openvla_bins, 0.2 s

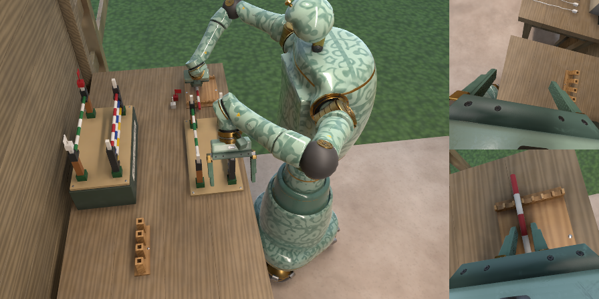R -134 -313 1852, -7 21 98, 99 -9 9, 28. L 23 88 1131, 6 95 31, -99 9 -9, 110. Base. Camera 1188, 0 -67 -74

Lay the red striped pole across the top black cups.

128 128 129 128 128 128 66 128 128 128 128 128 128 254 128 128 128
